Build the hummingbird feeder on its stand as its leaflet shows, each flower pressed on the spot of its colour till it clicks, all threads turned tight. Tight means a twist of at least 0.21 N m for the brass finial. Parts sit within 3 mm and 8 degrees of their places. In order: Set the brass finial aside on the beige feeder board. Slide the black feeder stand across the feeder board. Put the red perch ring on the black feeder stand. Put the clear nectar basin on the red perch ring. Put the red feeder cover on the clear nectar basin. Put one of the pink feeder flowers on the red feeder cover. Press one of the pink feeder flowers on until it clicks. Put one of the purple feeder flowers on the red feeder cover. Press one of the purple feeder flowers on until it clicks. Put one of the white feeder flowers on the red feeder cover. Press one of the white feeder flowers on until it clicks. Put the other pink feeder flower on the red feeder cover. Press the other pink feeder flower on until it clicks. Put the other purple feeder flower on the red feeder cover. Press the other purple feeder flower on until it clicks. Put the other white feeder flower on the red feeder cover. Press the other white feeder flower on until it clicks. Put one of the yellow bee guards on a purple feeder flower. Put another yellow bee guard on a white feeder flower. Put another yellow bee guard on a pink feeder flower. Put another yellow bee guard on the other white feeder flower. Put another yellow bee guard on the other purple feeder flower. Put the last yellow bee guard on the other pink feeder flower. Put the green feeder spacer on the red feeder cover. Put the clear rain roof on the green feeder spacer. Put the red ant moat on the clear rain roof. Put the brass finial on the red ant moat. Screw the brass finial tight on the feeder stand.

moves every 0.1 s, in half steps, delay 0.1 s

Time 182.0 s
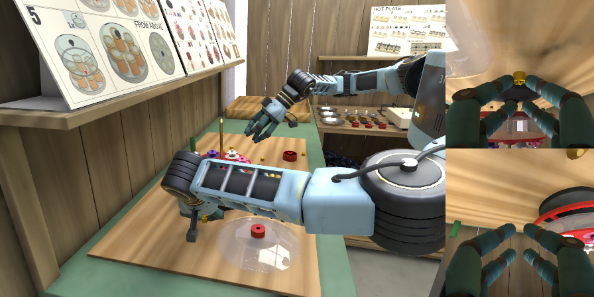C521 R523569461434575493511500401008t519488631i519512631m481512631r481488631e617537515 L488591387508574566401500512011t518513631i519486631m481490630r481511630e551540316

hold
L504474502500496500500
L504448507500492500500
L504418523500486500500
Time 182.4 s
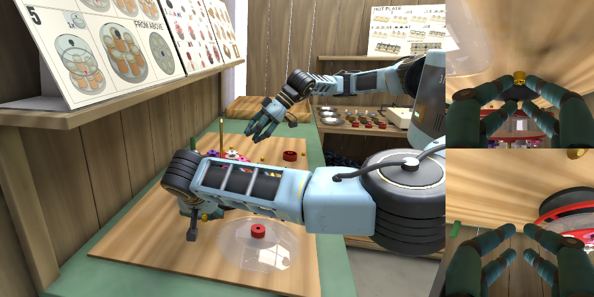C521 R523569461434575493511500401008t519488631i519512631m481512631r481488631e617537515 L488590387507574566401500511011t518513631i519486631m481490630r481511630e551540315

L506398540500480500500
L510392561501474501500e492454494
L510392574501468501500e489448502
L511404587501466501500e488450514
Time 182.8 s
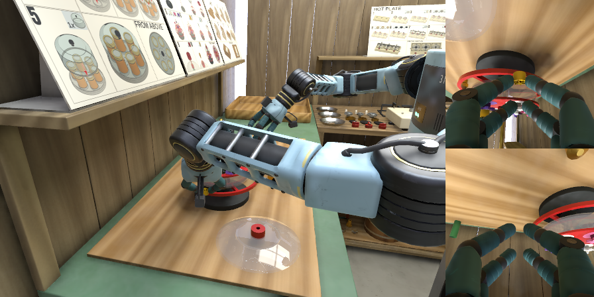C521 R523569461434575493511500401008t519488631i519512631m481512631r481488631e617537515 L488576393500575567400500501011t518513631i519486631m481490630r481511630e551534312

L511418590501464501500e484458528
L508446581501468501500
L506474567501474501500
L503504548501482501500
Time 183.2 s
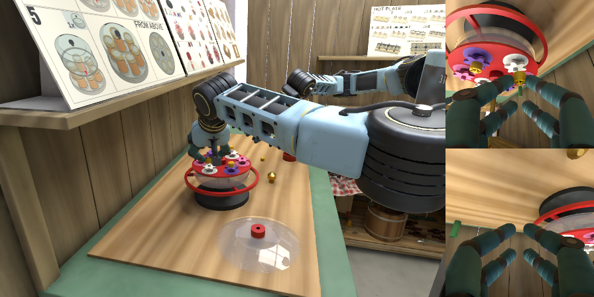C521 R523569461434574493511500401008t519488631i519512631m481512631r481488631e617537515 L489561409485575565402499479011t518513631i519486631m481490630r481511630e549526315

L500518533
L499518517500494500500
L501512507
hold
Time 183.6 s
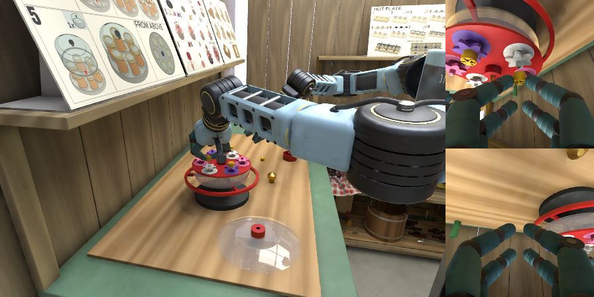C521 R523569461434575493511500401008t519488631i519512631m481512631r481488631e617537515 L489564414481574564404499473011t518513631i519486631m481490630r481511630e548526319

hold
hold
L503504494501498499500
L505510493501496499500
L505516493
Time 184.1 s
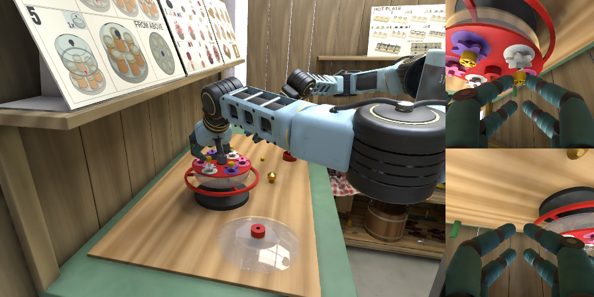C521 R523569461434574493511500401008t519488631i519512631m481512631r481488631e617537515 L489564414481574564404499472011t518513631i519486631m481490630r481511630e548527319

L504518496
L503514497
Lt500498499i500503499
L501502499t500499500i500501500
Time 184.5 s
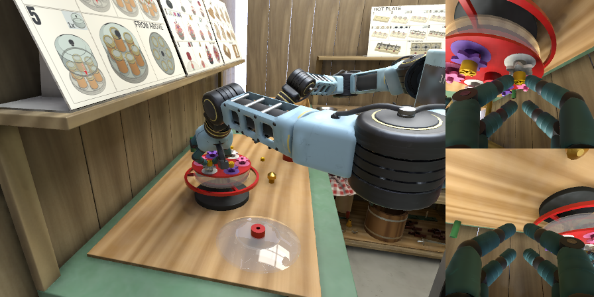C521 R523569461434575493511500401008t519488631i519512631m481512631r481488631e617537515 L489567414480574564404499471011t518513631i519486631m481490630r481511630e548528318

Lt500501500i500499500m500499500r500501500
Lt500503500i500497500m500496500r500504500
Lt500505500i500494500m500494500r500506500
Lt500506500i500494500m500493501r500508501
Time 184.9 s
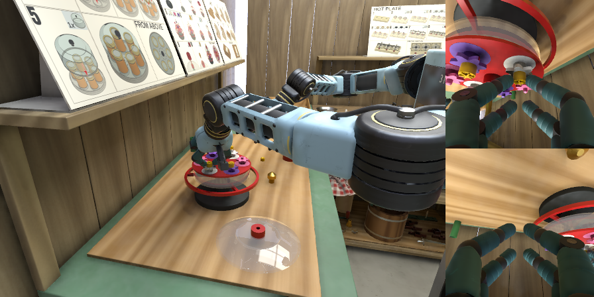C521 R523569461434574493511500401008t519488631i519512631m481512631r481488631e617537515 L489567413480574564404499471014t518515631i519484631m481488630r481512630e548528318

Lt500504500i500497500m500494501
hold
Lm500497501r500502500
Lr500502500
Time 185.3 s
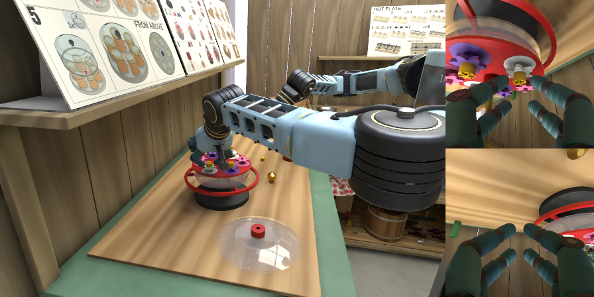C521 R523569461434575493511500401008t519488631i519512631m481512631r481488631e617537515 L489567414480574564404499471024t518520631i519480631m481481631r481519631e548528318

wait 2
R521502511500496500500t500492500i500508500m500508500r500492500 L503476494
R541506525500490500500 L505456488500498500500
R568508546501484501500m500507500 L505446476500496500500
R589506560501478501500 L505456463500492500500
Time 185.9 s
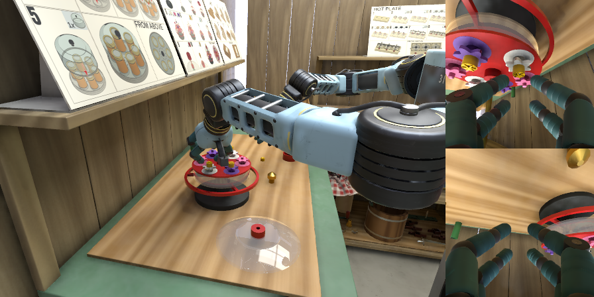C521 R527570464434574491514500401021t519481631i519518631m481518631r481482631e621537516 L489564412480574564405500470024t518520631i519480631m481480631r481521631e548527318

R601504570500476500500t500499500 L500484443500486500500
R607502574500474500500 L497518425501482499500
R607506574499474499500 L494542416501482499500
R607510574500472497500 L494552419501484499500
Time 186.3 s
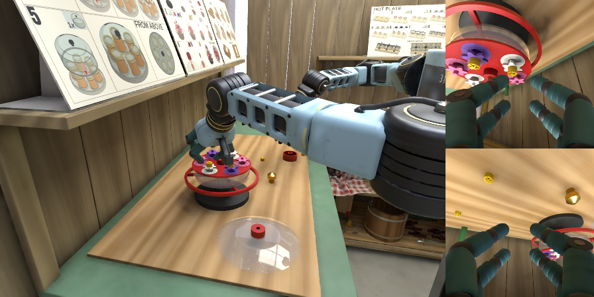C521 R541571473435574483525500403024t519480631i519520631m481520631r481480631e643527521 L489561405475574562407499464024t518520631i519480631m481480631r481521631e551525311

R607516574500474497500e621424470 L495542432500488500500
R605522575500474500500e610434460 L497530446500492500500
R604530573499474501500e594452458 L499514466
R602536575499476501500e579470459 L501506483
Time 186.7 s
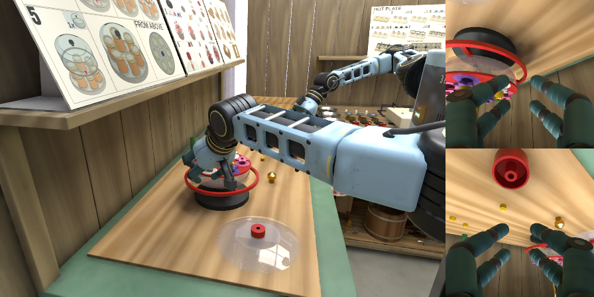C521 R561574487439575473541500409024t519480631i519520631m481521631r481480631e665514517 L488568392471574561410500457024t518520631i519480631m481480631r481521631e555528302

R598544573500476500500e570488464
R591552566500476500500
R573558548500478500500
R549560531500480500500
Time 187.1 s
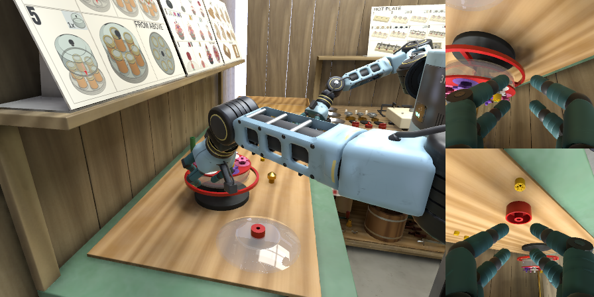C521 R577581498443574464553500415024t519480631i519520631m481521631r481480631e677510511 L488569391471574561410500456024t518520631i519480631m481480631r481521631e556528301

R522552512500486500500
R506542500501490499500
R497526494
hold
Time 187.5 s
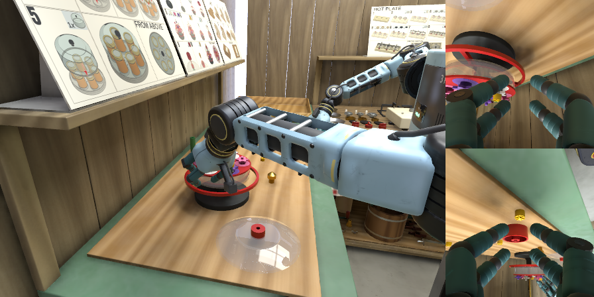C521 R581590501446574460560500420024t519480631i519520631m481521631r481480631e677513511 L488569391471574561410500456024t518520631i519480631m481480631r481521631e556528301

hold
R501500499500500500500
R501498499
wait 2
R493508493
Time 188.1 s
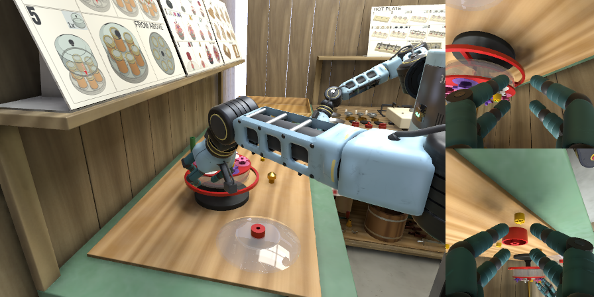C521 R580591500447574460561500420024t519480631i519520631m481521631r481480631e676513512 L488569391471574561410500456024t518520631i519480631m481480631r481521631e556528301

R486520488
R484524485
R485522486
R488518489
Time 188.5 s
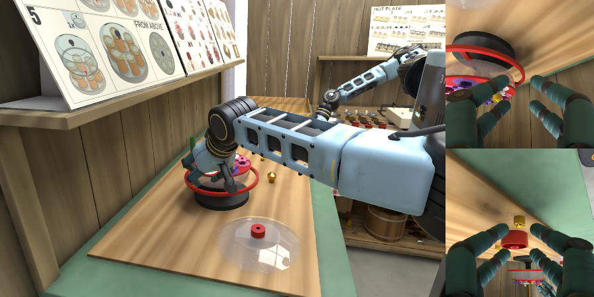C521 R578594499447574459561500421024t519480631i519520631m481521631r481480631e674514513 L488569391471574561410500456024t518520631i519480631m481480631r481521631e556528301

R491514490
hold
R499504496
hold
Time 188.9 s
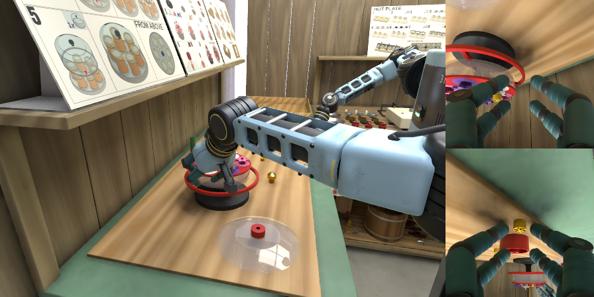C521 R576596497447574459561500420024t519480631i519520631m481521631r481480631e671515515 L488569391471574561410500456024t518520631i519480631m481480631r481521631e556528301

hold
Rt500505500i500496500m500495500r500505500
hold
Rt500505500i500496500r500505500
Rt500501500i500499500m500499500r500502500
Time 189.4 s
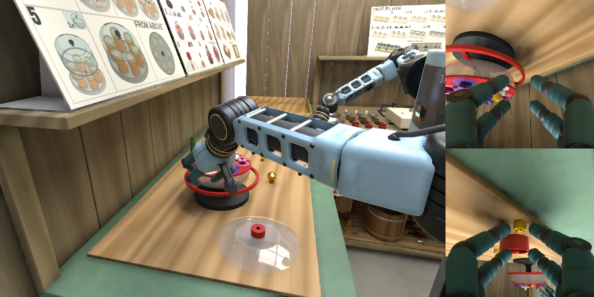C521 R576597497447574460561500420019t519483631i519518631m481518631r481483631e671515515 L488569391471574561410500456024t518520631i519480631m481480631r481521631e556528301

Rt500504499i500494499m500494499r500506498
Ri500495499
R501498499
R501494499t500503499r500503499
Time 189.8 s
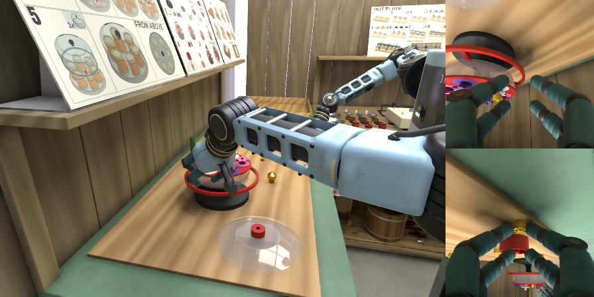C521 R576597497447574460561500420012t518486631i519514630m481513630r481488630e671515515 L488569391471574561410500456024t518520631i519480631m481480631r481521631e556528301

R501488499i500496499
R501482499
R501474499m500499499
R501468499
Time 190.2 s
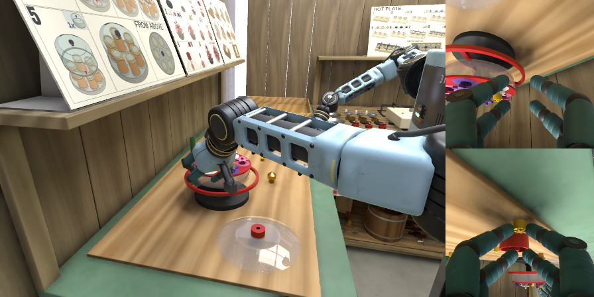C521 R576595497447574460561500420012t518486631i519514631m481511630r481490629e671515514 L488569391471574561410500456024t518520631i519480631m481480631r481521631e556528301

R501466499
R501474499
R501484499
hold
